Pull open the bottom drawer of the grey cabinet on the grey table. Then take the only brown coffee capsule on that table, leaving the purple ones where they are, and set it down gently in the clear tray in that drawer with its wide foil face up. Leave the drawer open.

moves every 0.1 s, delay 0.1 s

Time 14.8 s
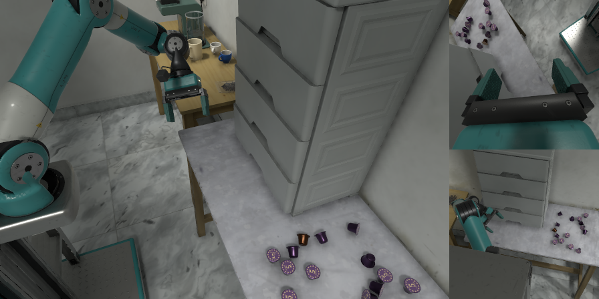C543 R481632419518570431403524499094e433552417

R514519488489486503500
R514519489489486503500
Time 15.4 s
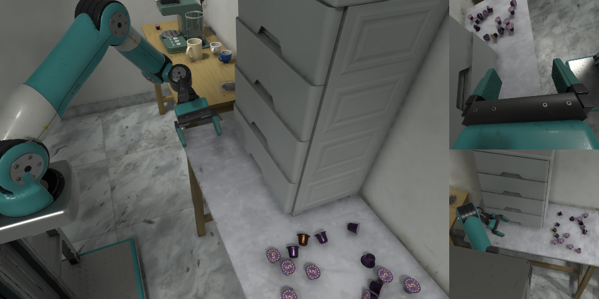C543 R491645411536553424408510463094e438565423

R518520493489486503500
R518521494489486503500
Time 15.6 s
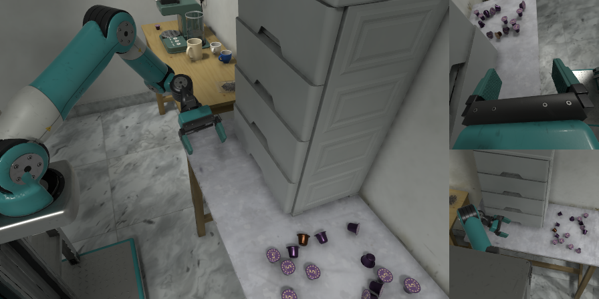C543 R495649409543547423412504453094e440570425

R518521496488487504500
R518521497488487504500
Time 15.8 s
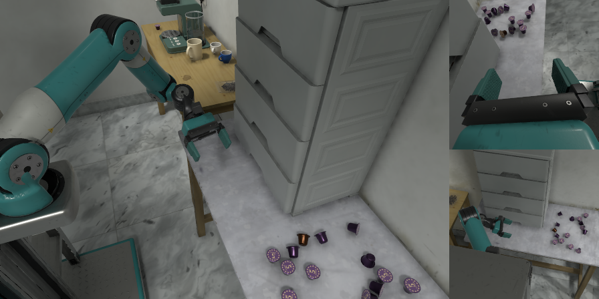C543 R499654408550542424417497444094e442576427

R518520499488486504500
R519520500488486504500
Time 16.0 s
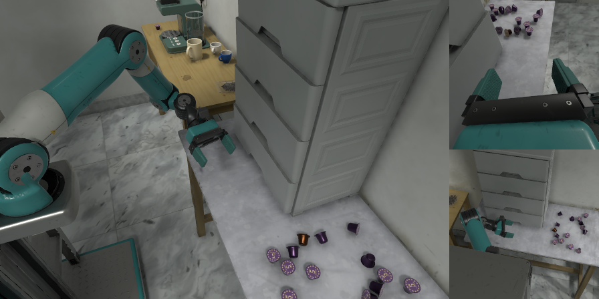C543 R503659408556537426424488437094e443582428

R518519501488487503500
R518520502488486503500
